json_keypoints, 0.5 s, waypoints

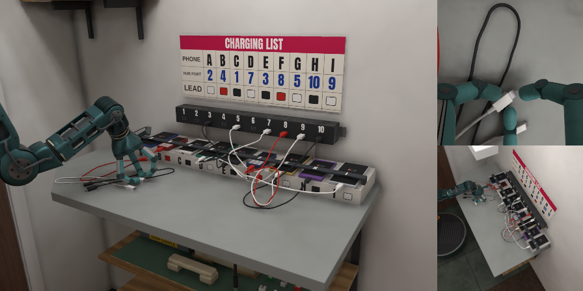R 492 63 8, 29 -25 -93, -23 -96 18, 27, tips 0 -22 136, 19 11 137, -19 11 136. Base. Camera 145 -1018 491, 46 82 -33, 87 -50 -3
{"arm": {"points": [457.0, 92.2, 119.3, 497.1, 85.4, 4.0, 486.4, 40.0, 12.7], "thumb": [0.0, -21.9, 136.3], "index": [18.9, 10.9, 136.6], "middle": [-19.3, 11.1, 136.1]}, "base": [0.0, 0.0, 0.000]}

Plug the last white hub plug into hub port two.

{"arm": {"points": [465.6, 85.5, 117.9, 500.3, 81.8, 0.6, 488.7, 35.8, 8.5], "thumb": [0.0, -22.4, 136.4], "index": [18.9, 11.2, 136.5], "middle": [-18.7, 10.6, 135.7]}}
